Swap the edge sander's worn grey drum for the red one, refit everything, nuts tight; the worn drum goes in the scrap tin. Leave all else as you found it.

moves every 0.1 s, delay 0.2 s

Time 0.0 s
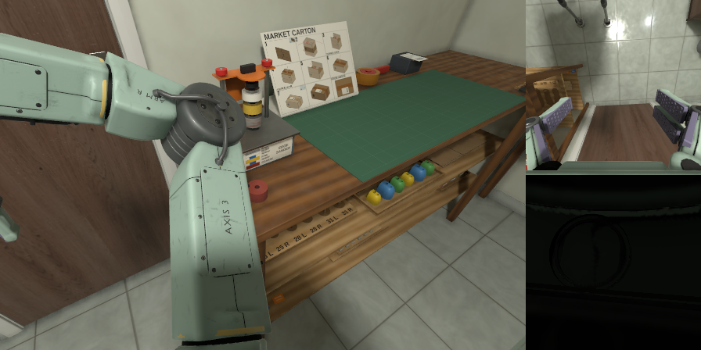C541 R408564287500600500412500453120e477545327 E472541

hold
R500497500
R500491500e500491500
R500482500e500482500
R500476500e500477500
R500475500e499476499
R500475500e499476499
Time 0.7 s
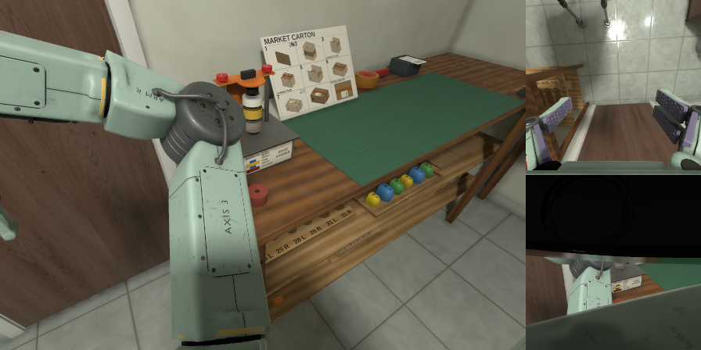C541 R408563287500600500412500453120e477546327 E472541

R500479499e500479500
R500485500e501482501
R500494500e501491502
hold
hold
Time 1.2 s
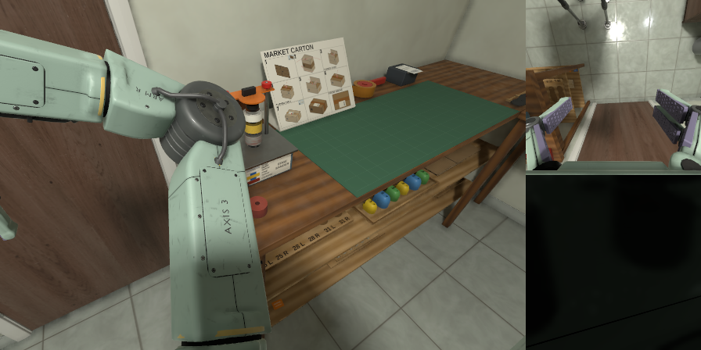C541 R408563287500600500412500453120e477545327 E472541

hold
hold
hold
B500499500
B501496501
B502493501
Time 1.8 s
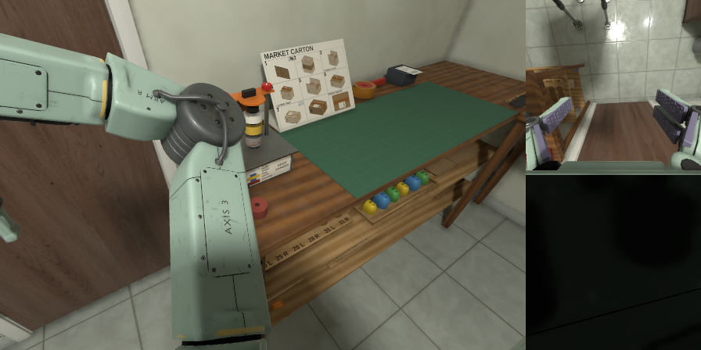C541 R408564287500600500412500453120e477545327 E472541

B503489502
B504486502
B504484502
B505481503
B505479504
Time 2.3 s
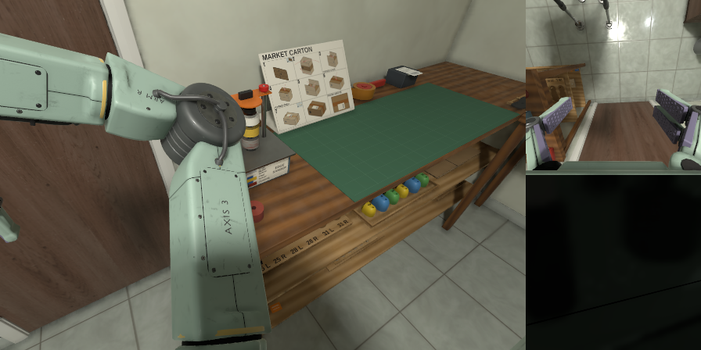C541 R408564287500600500412500453120e477545327 E472541

B506476504
B507473504
B508471504
B508469505
B509466505
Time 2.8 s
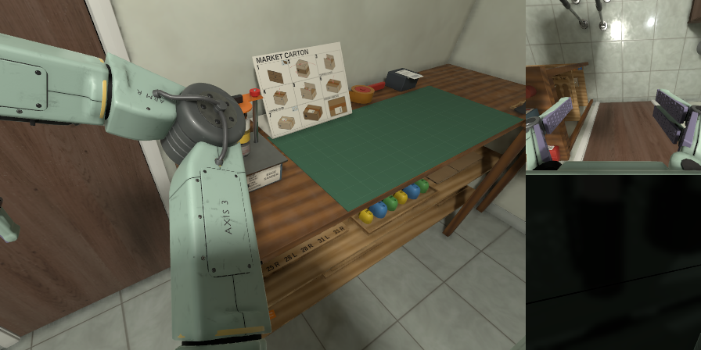C541 R408564287500600500412500453120e476545326 E472541

B509464506
B510463506
B510462506
B511460506
B511458506
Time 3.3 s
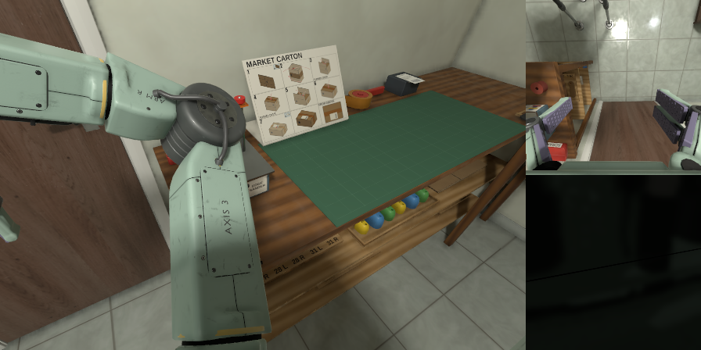C541 R408564287500600500412500453120e476545326 E472541

B511457507
B511456507
B512456507
B512455507
B512454507
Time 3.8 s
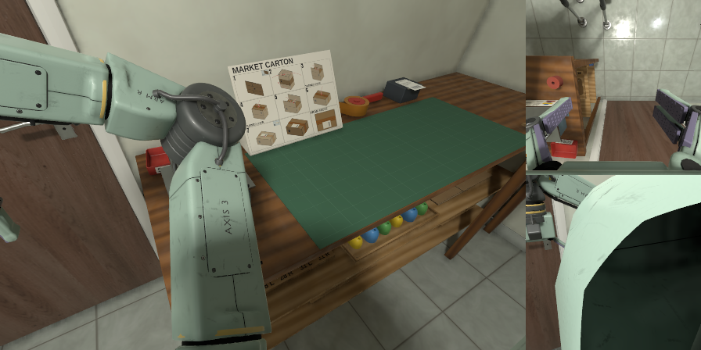C541 R408564287500600500412500453120e475545326 E472541

B512454507
B512454507
B512454507
B512455507
B512455507
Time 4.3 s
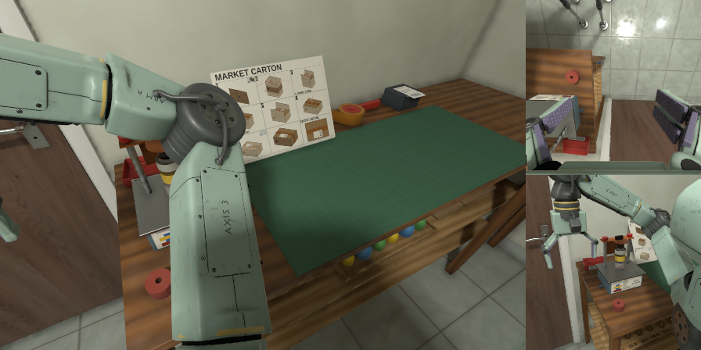C541 R408564287500600500412500453120e476545326 E472541

B511457507
B511457507
B511459506
B511459507
B510461506
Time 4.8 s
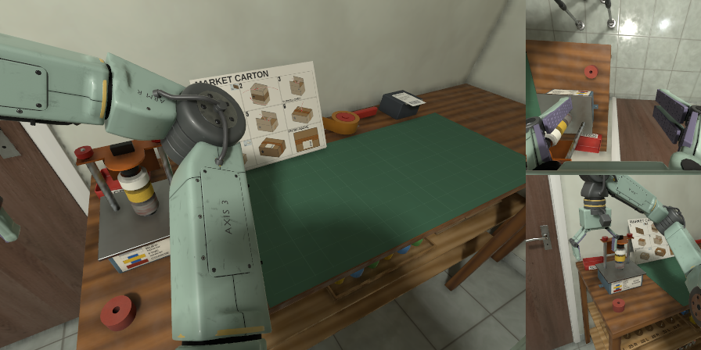C541 R408564287500600500412500453120e476545326 E472541

B510463506
B510464506
B509466505
B508469504
B507471505
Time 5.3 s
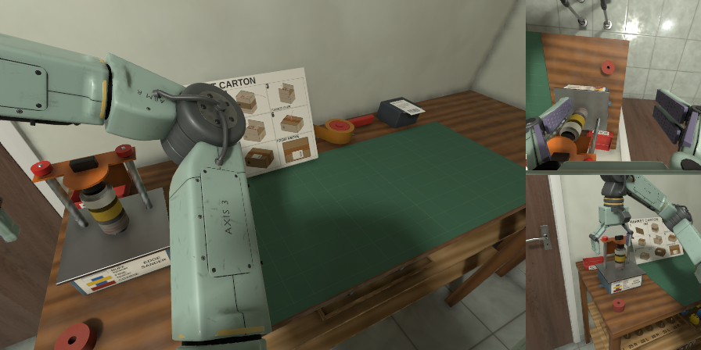C541 R408564287500600500412500453120e476545326 E472541

B507473505
B506476504
B505479503
B505481503
B504484502
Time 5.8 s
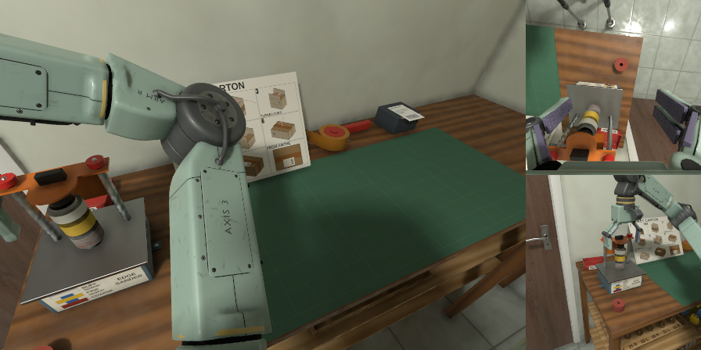C541 R408564287500600500412500453120e476545326 E472541

B504487502
B503490502
B502493501
B501496500
hold
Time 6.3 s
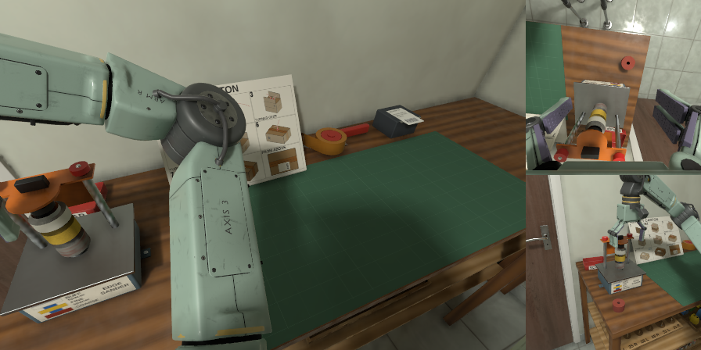C541 R408564287500600500412500453120e477545327 E472541

hold
hold
E511499
E537496
E571492
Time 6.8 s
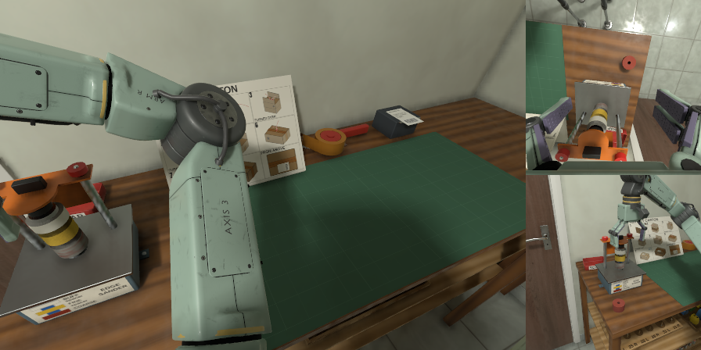C541 R408564287500600500412500453120e477545327 E472541

E604488
E626486
E631485
E620486
E594489
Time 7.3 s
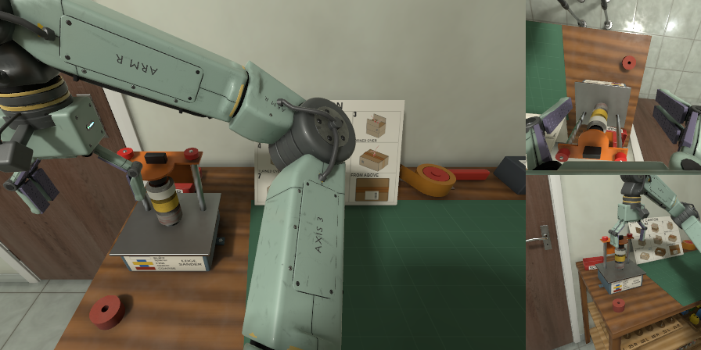C538 R443565321500600500400500496120e522546326 E498538

E558493
hold
hold
hold
hold
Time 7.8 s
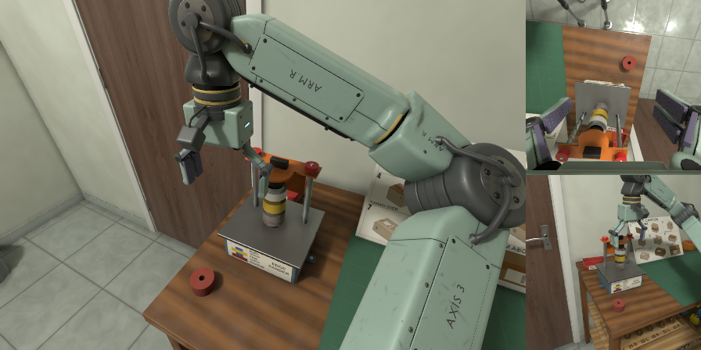C535 R483566335500600500406500535120e559547309 E521535

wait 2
R500494500500511500460e502485490
R501488501500525500460e502474483
R504484502500539500460e501469478
R506484503500549500460
R509485506500555500460
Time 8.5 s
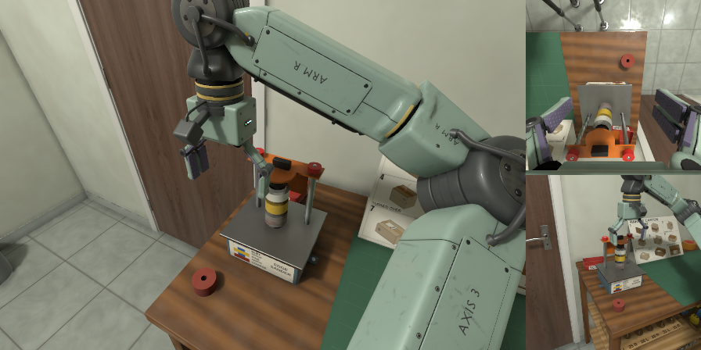C535 R484564335500600500414500552116e559542305 E522535

R511488507500555500460e502486485
R514492508500555500460e503495491
R515495510500556500460e505499494
R517497510501556500468e505501496
R518499511501555500500e506500493
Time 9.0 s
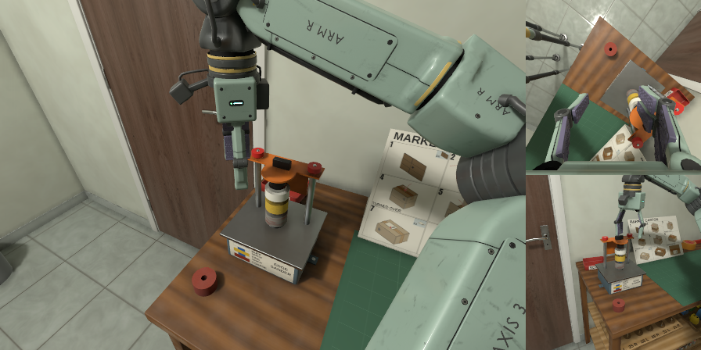C535 R489557339500600500495500600073e560530295 E522535

R518501511500555500500e505500494
R518500511500556500500e505502497
R518500511500555500500e504500495
R518500512500556500500e504501496
R518500511500555499500e502499496
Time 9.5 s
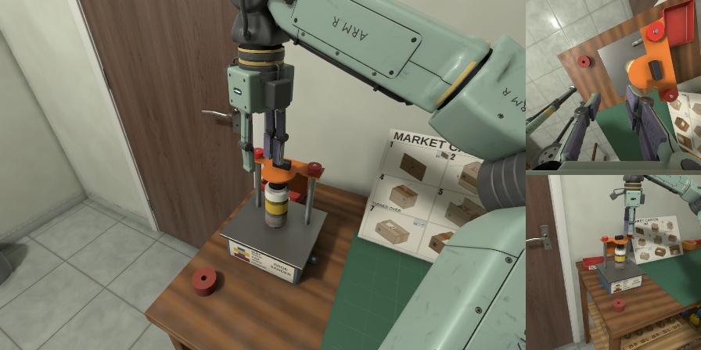C535 R498556344500600500583500556042e563531293 E522535

R518500511500556499500e503500496
R518500511500556500500e503501497
R518500511500556500500e503500496
R519500512500556500500e503501498
R518500512501555499500e501498496
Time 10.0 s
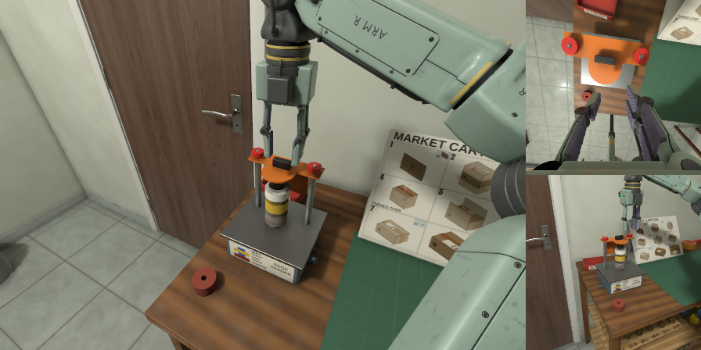C535 R508556351500600499590500457042e565531291 E522535

R518501511500555499500e501500498
R517500511500556500500e500497496
R517502511500556500500e499494494
R515503509500553499500e499495494
R509505505500542499500e501498496
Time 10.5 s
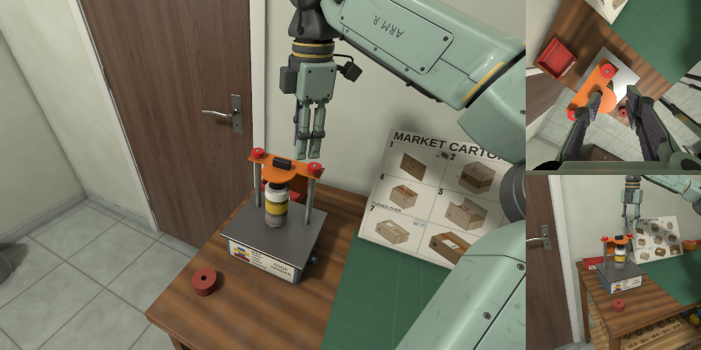C535 R518556357500600499509499400042e565530289 E522535

R504506502501531500500e502500497
R501504500501517500500e502501498
R500501500e501500500
hold
hold
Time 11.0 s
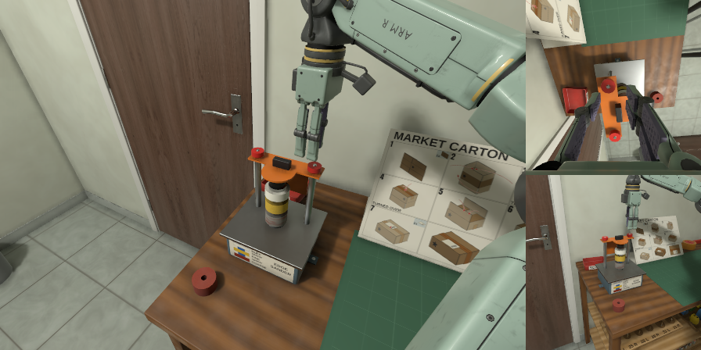C535 R522558359500600500444500417042e566529287 E522535

hold
hold
R503505501
R506511502
R508521503
R507528503
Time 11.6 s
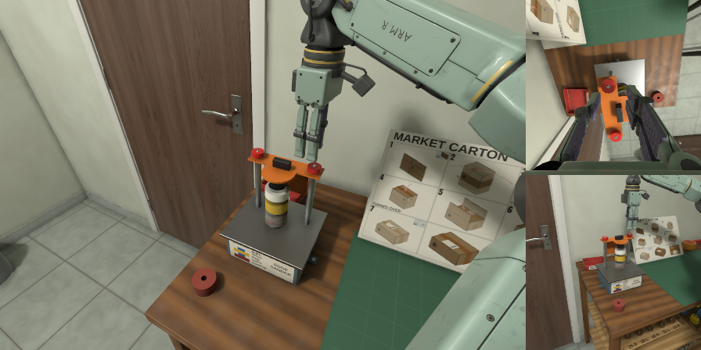C535 R522559360500600500444500417042e566530287 E522535

R504525502
R501517501500500500476
R500508500
hold
hold
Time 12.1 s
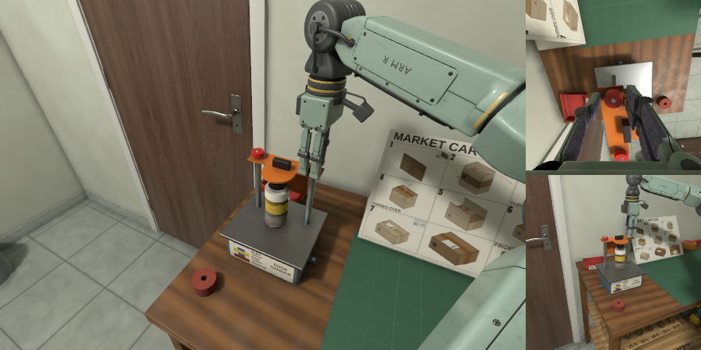C535 R525571361500600500444500417042e570534286 E522535

hold
hold
hold
hold
hold
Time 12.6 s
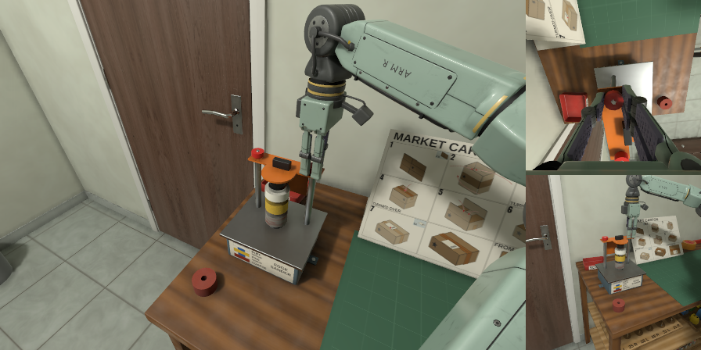C535 R525571361500600500444500417027e570534286 E522535

hold
R500500500500491500500
R500500500500480500500
R499500500500463500500
R499500500500449500500e505520512
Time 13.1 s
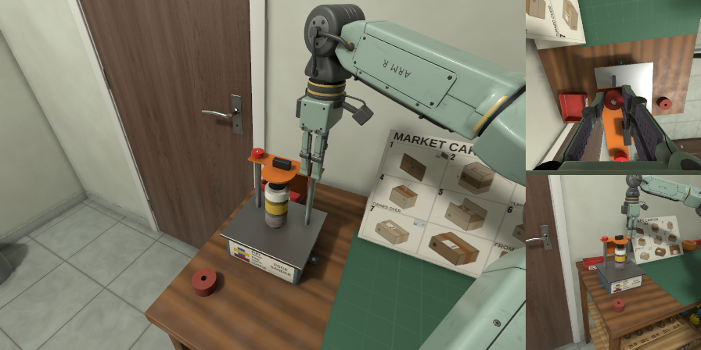C535 R525571361500600500448500415027e571535287 E522535

R499500500500442500500
R499500500500441500500
R499500500499440500500e501513509
R499500500499440500500e500506505
R499500500500440500500e499499500
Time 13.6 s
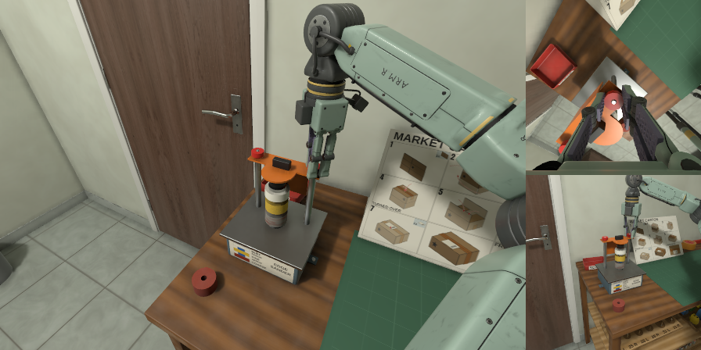C535 R525571361500600500534500406027e573544292 E522535

R500500500500439500500e500501500
R500500500500441500500e500499500
R500500500500440500500e500500501
R500500500500441500500e499497499
R500500500500441500500
